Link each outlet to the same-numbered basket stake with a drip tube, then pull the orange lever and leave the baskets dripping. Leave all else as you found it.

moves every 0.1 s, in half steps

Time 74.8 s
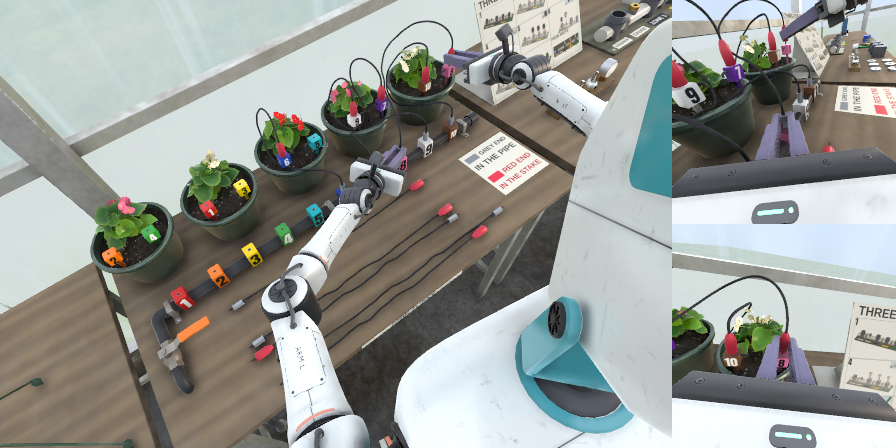C556 R557656488452532581586500551017e621635366 L520685432543530585589501455013e465646307

R502540499 L497544495
R502562496 L497558495
R502572496 L496572493
R504582495 L496578493
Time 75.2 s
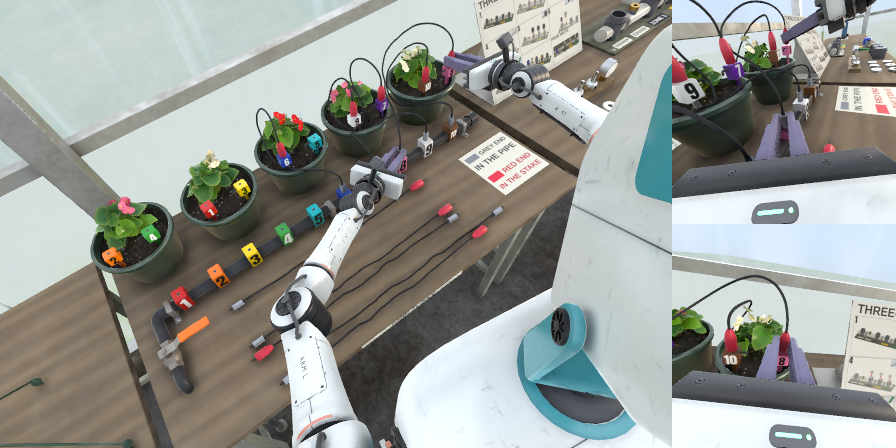C556 R558658488452527583586500550017e621638365 L520687431543527586589501455013e468652305

R502584496 L496582493
R502582499 L497578495
R498562501 L499554498
R498542504 L500532500
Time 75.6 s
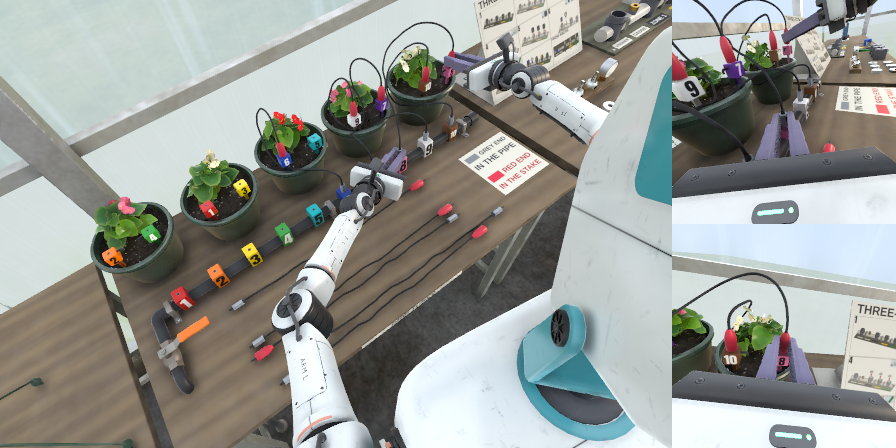C556 R557658488452528583586499550017e621638365 L520687431543528586589501455013e469653305

R498524504 L501514502
R499506503 L501500502
R498502501 L501498502
hold
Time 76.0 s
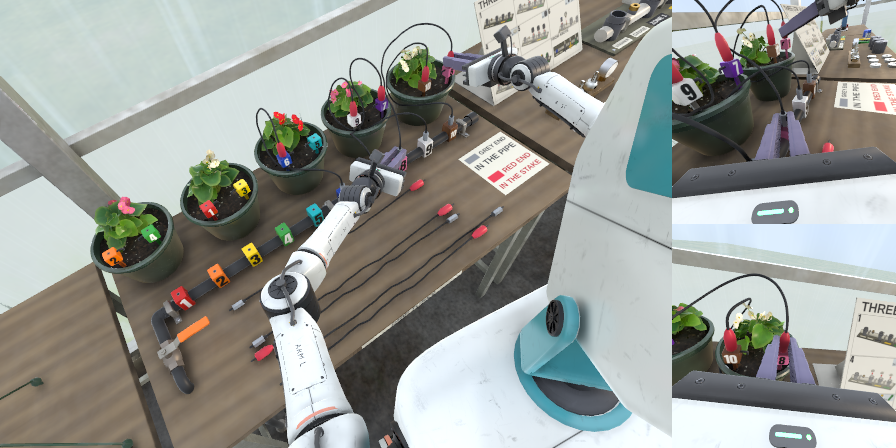C556 R557658488452534581586500551017e621636366 L520687432543534584589500454013e465645307

R500502500
hold
hold
R500502500500500500513 L501498502500500500513
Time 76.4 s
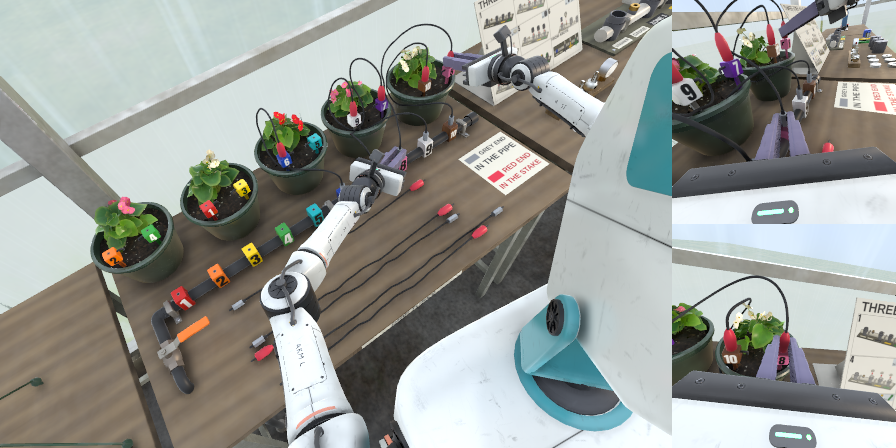C556 R557658489452534581586500551017e621635366 L520687432543534584589500454013e465644308

hold
hold
hold
hold
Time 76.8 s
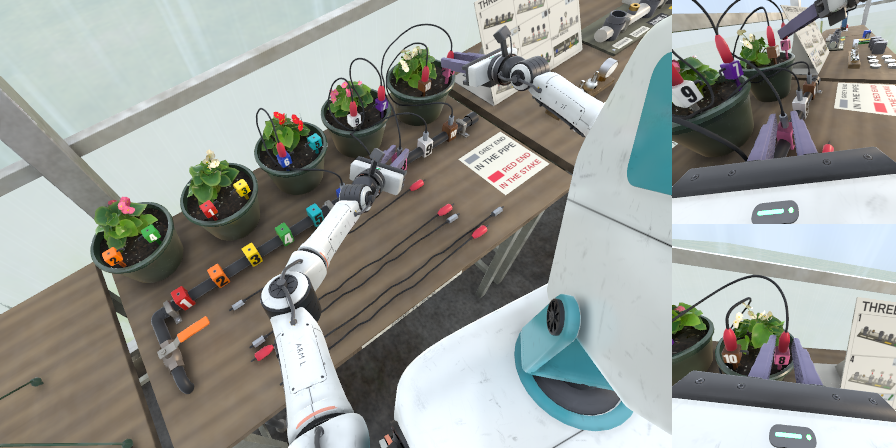C556 R557659489452534581586500551030e621635366 L521686432543534584589500454026e465644308

L499502498
R502500499 L498500497
R507494489 L491496489e479478500
R513490479 L490496476500502500500e466486490
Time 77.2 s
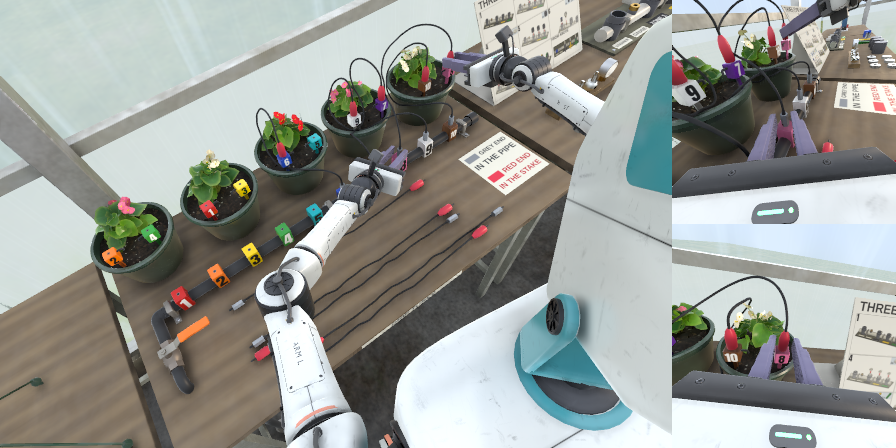C556 R558658487452534581586500551030e623635365 L519686430543534584589501454026e463642308

R514488473499500498500 L491492468
R514488469498496492500 L492484466496502505500
R514490464495490487500 L492474466491504512500
R514494457492484479500 L488468460487508517500
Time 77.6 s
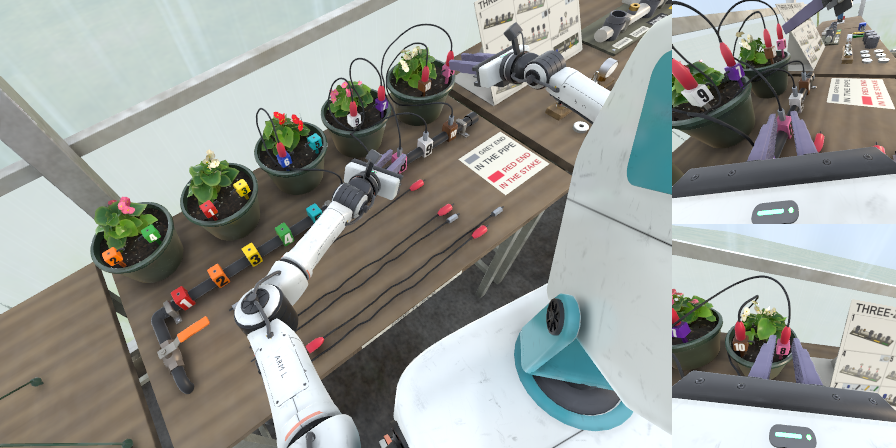C556 R562655480451540578583495555030e631633363 L517681423543540581587503452026e455645302

R513498451491482473500 L480468454482510520500
R511502447490480471500 L469474451478510522500
R511508447487478470500 L466478453478512522500
R511510447487478470500 L462484455479512524500
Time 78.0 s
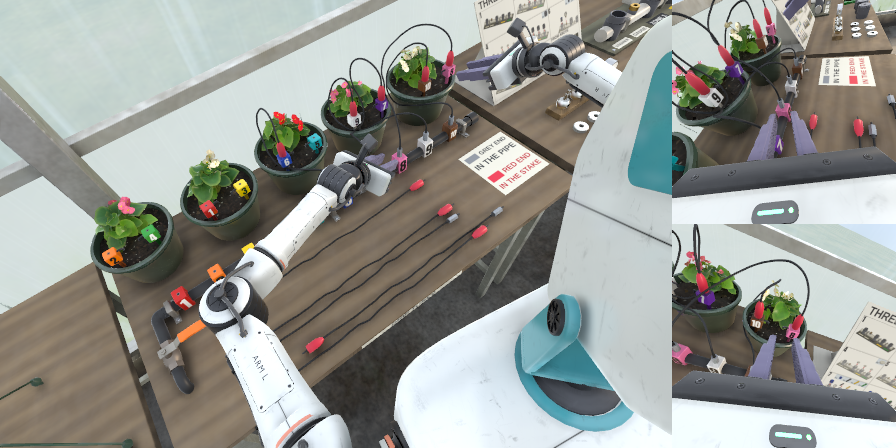C556 R564656468451557566571482568030e637628361 L511676412541559570582509444026e446632300

R510512446489480469500 L456484456479512524500
R510516446489480469500 L451486457478512522500
R509518448489480469500 L450488458480512521500
R506520448487480470500 L449490460480512521500
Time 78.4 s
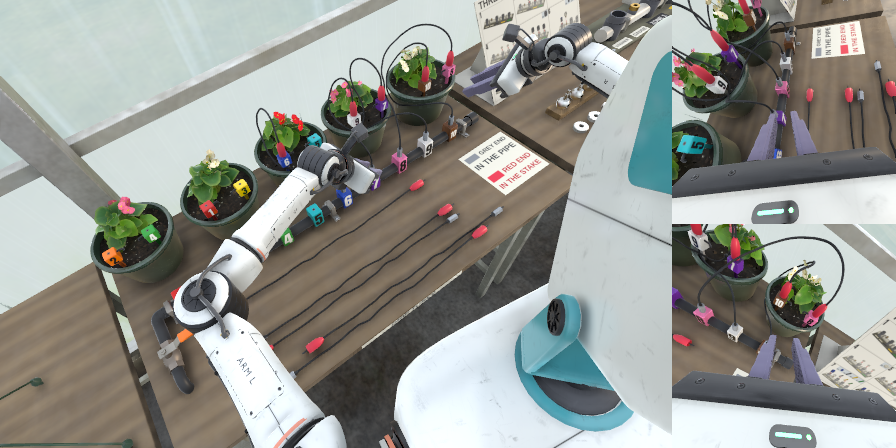C556 R566659458456570556557474578030e639625360 L501673404536573558576514436026e442623298

R506518448488480472500 L447490461478510522500
R509522448490480471500 L446492462479510524500
R509524448489480469500 L446494462479510524500
R509524448487480470500 L443496462478510522500
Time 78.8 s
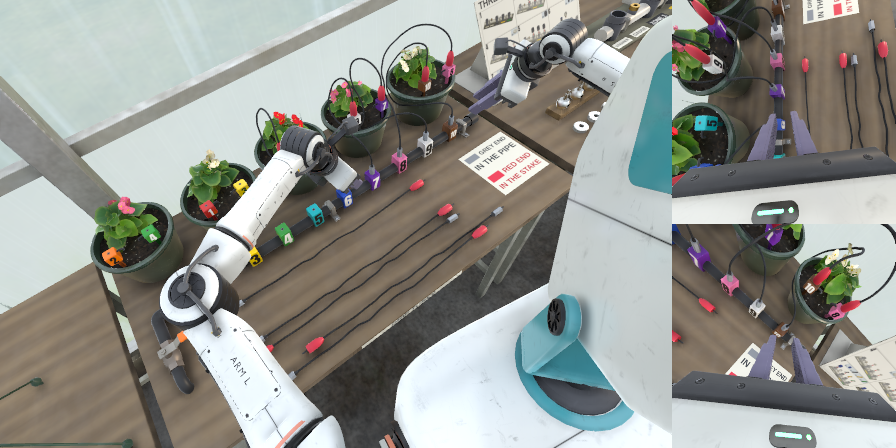C556 R568664446466583543538470588030e639622361 L489671395526586543568516428026e441616298

R507524449487480470500 L441496463478510522500
R508526451489480469500 L441498463479510524500
R508524451489480469500e484486509 L441500463481512523500
R510526453489480469500 L441500463481512523500
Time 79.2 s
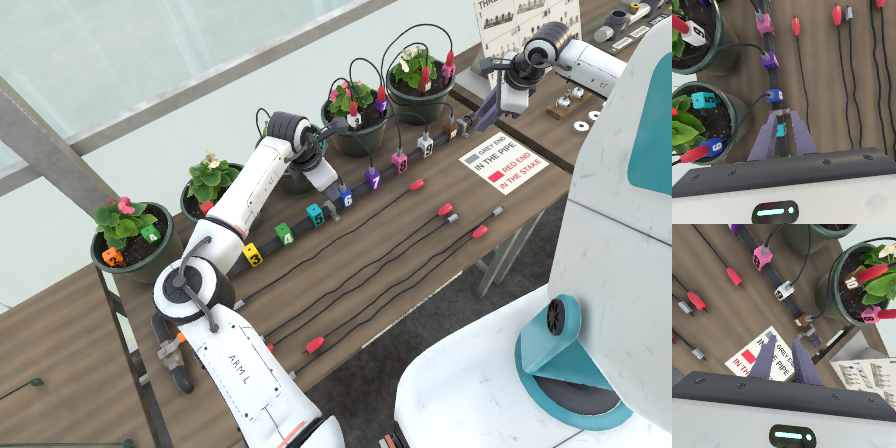C556 R570670434482594530514472595030e636620362 L474671386512596526558515420026e441610298

R508526454490480471500 L439500464479510524500
R508528454488480472500 L440502465479510524500
R511530455487480470500 L439506466479510524500
R509530456489480469500 L439508466478510522500
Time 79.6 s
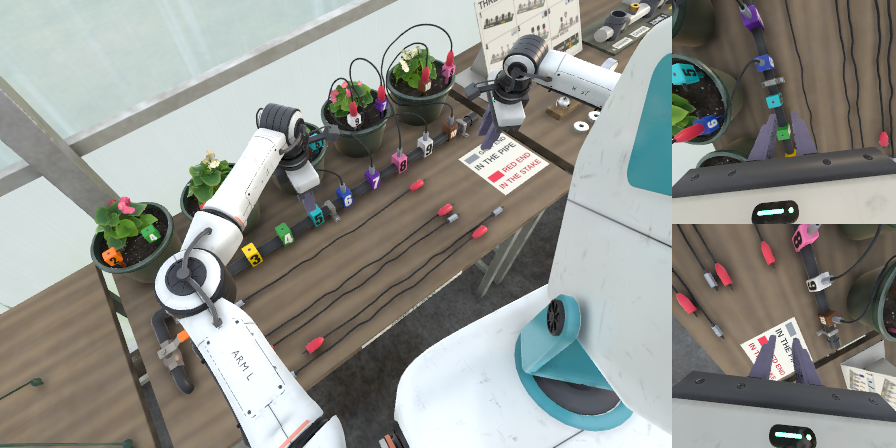C556 R572676423500598521494479598030e632619364 L461671378496599510549511413026e443607299

R508532458489480469500 L440510465480510521500e509482504
R509534460489480469500 L440512465481510523500e508480502
R509534460488480472500 L441514467481510523500
R509534464488480472500 L445520469481510523500
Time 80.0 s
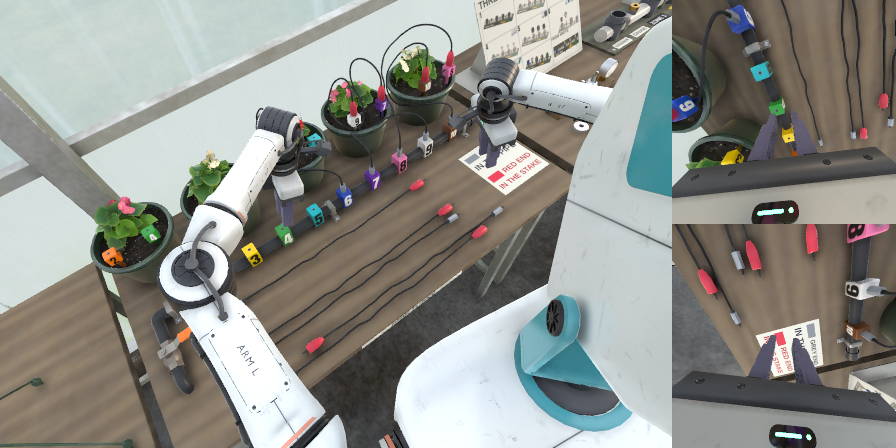C556 R574683415519597514475491596030e626620366 L448674371480598497540505409026e445604300

R509534472491482473500 L453526472482510520500
R507528480492486479500 L465526479484508516500
R505520485494490485500 L479520487489504513500
L490510492495502507500
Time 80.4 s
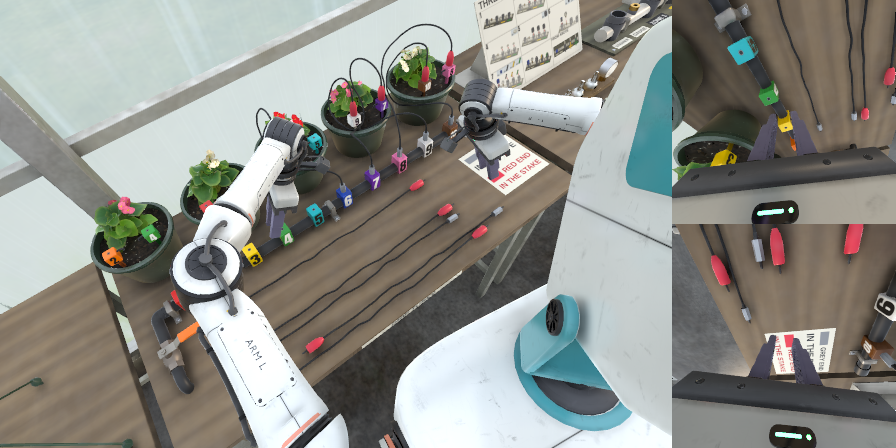C556 R575688411531594512465499594030e621622368 L441679367469594488536500407026e447606302

R501502497 L498504497
R500500500500500500500
hold
B500500501
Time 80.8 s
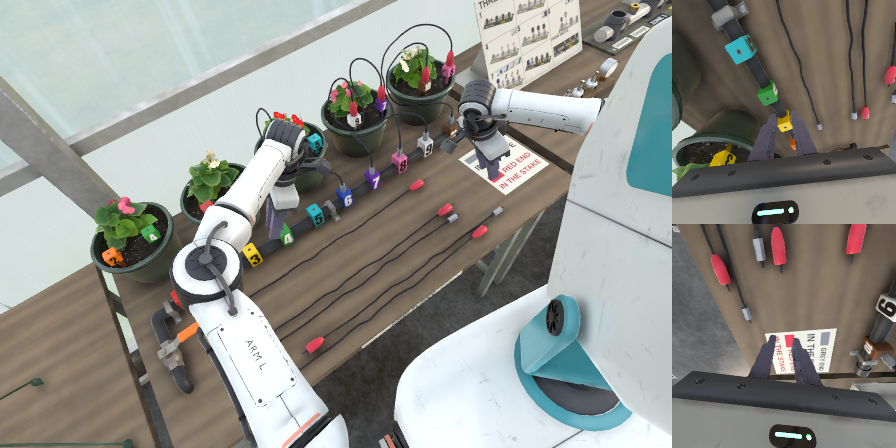C556 R575689411532594512465500594030e621622368 L441679367468594488535500406026e447606302

B499500510
B497500527
L496500498 B496500545
R496498498 B495500556
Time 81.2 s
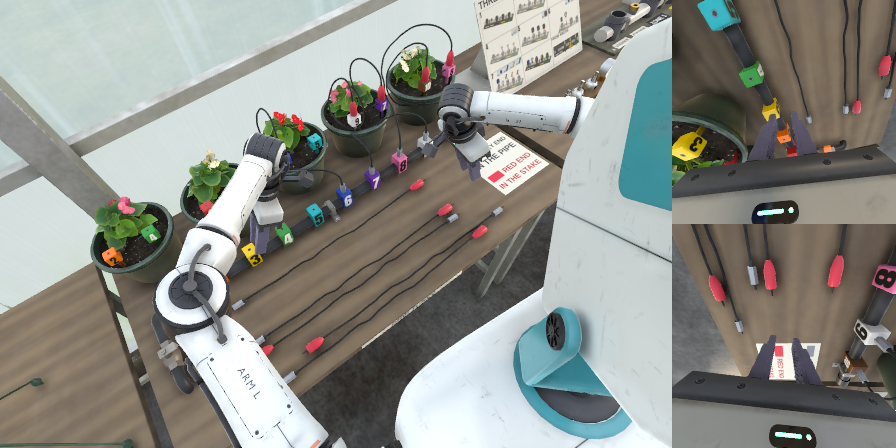C556 R561689411530594515456500590030e612622372 L431679354469594485544500410026e444606293

B494500560
R497500499 B495499556
R500500500 B496499544
B497500528
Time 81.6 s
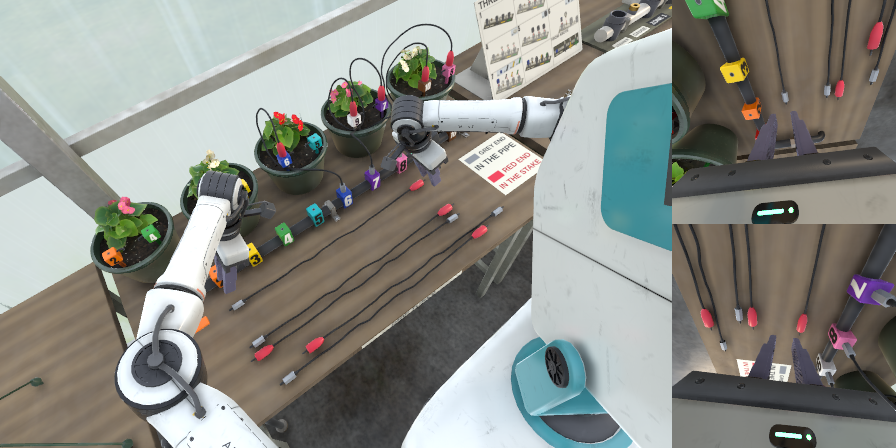C556 R537689408528594520442500582030e593622378 L418679332472594481558500418026e440606272

R504502502
R505500501 L502500503
L502500503
hold
